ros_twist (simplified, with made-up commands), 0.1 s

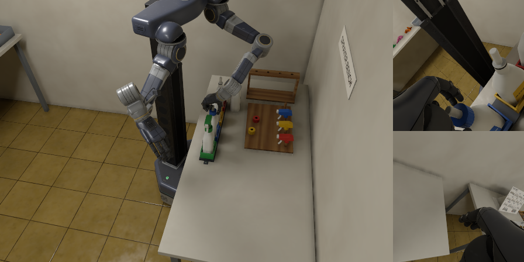R 262 -601 412, 0 0 -100, 97 -25 0, 96, tips 15 -12 123, 21 106 124, 4 106 125, -13 107 122, -28 104 102. L 231 -102 199, 1 0 -100, 100 -5 1, 47, tips 15 -16 124, 24 -78 125, 6 -78 125, -10 -40 66, -22 -40 58. Base. Camera 821 -1241 1331, -37 60 -71, 87 50 -3

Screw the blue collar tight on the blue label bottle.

right_twist: {linear: {x: 0.000, y: 0.000, z: 0.000}, angular: {x: 0.00, y: 0.00, z: 0.00}}
right_gripper: {position: 0.096}
right_thumb: {thumb_x: 0.000, thumb_y: 0.000, thumb_z: 0.000}
right_index: {index_x: 0.000, index_y: 0.000, index_z: 0.000}
right_middle: {middle_x: 0.000, middle_y: 0.000, middle_z: 0.000}
right_ring: {ring_x: 0.000, ring_y: 0.000, ring_z: 0.000}
right_little: {little_x: 0.000, little_y: 0.000, little_z: 0.000}
left_twist: {linear: {x: -0.002, y: -0.001, z: 0.006}, angular: {x: -0.04, y: 0.05, z: 1.97}}
left_gripper: {position: 0.046}
left_thumb: {thumb_x: 0.000, thumb_y: 0.000, thumb_z: 0.000}
left_index: {index_x: 0.000, index_y: 0.000, index_z: 0.000}
left_middle: {middle_x: 0.000, middle_y: 0.000, middle_z: 0.000}
left_ring: {ring_x: 0.000, ring_y: 0.000, ring_z: 0.000}
left_little: {little_x: -0.002, little_y: 0.000, little_z: 0.011}
cmd_vel: {linear: {x: 0.000, y: 0.000}, angular: {z: 0.00}}
